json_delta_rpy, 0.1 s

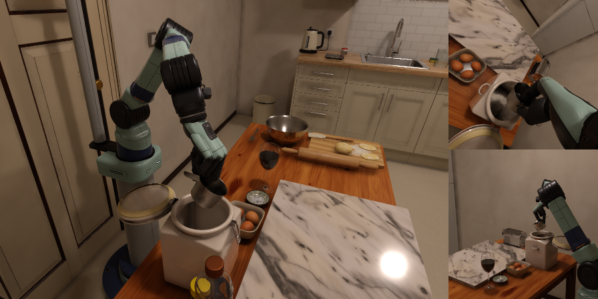R 515 -387 1031, -26 -19 -95, 97 -6 -25, 0, tips 14 39 123, 23 50 125, 5 53 124, -11 42 56, -22 42 51. Camera 756 -889 1410, -30 83 -48, 93 36 3

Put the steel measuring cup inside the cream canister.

{"arm": {"position": {"x": -1.3, "y": -1.0, "z": -0.7}, "ring": {"ring_x": -0.2, "ring_y": 1.2, "ring_z": -0.1}}}
